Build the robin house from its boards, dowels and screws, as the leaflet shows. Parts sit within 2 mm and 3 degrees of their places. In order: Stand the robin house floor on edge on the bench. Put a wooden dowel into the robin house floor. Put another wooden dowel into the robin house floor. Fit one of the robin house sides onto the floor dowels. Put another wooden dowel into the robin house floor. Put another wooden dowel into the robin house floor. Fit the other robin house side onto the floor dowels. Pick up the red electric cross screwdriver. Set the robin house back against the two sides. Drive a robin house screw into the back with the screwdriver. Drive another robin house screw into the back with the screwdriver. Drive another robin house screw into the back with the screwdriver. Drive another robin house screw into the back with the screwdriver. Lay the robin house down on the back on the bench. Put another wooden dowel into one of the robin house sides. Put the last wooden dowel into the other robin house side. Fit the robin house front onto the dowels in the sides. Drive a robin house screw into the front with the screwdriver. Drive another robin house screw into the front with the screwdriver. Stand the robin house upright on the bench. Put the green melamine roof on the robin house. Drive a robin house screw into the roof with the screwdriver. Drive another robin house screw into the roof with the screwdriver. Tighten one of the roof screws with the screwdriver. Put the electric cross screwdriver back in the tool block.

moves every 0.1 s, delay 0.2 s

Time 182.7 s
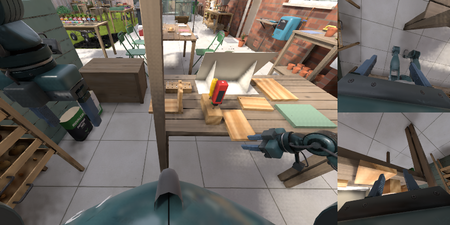C544 R580615323459575553431513428050e625569223 L443553298500600500600500500090e375511267 E500544

R503506502530495487500
R503506502529498484500
R504505502528501482500e485509483
R504505502526503479500e488507488
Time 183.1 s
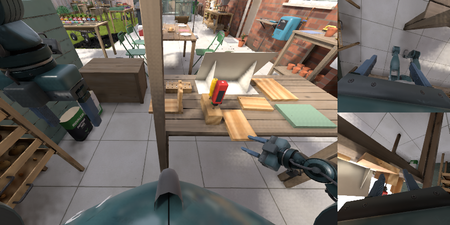C544 R581617325460551576443552436050e615579209 L443553298500600500600500500090e375511267 E500544

R505505502524505477500e491507493
R505505501522507476500e484515493
R505504500520508475500e477521493
R505504500517509477500
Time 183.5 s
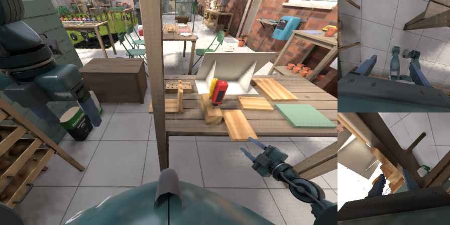C544 R583619326475527593461585465050e610583204 L443553298500600500600500500090e375511267 E500544

R504503500515509479500
R503503499511508483500
R502502499507506489500
R501501500503503494500
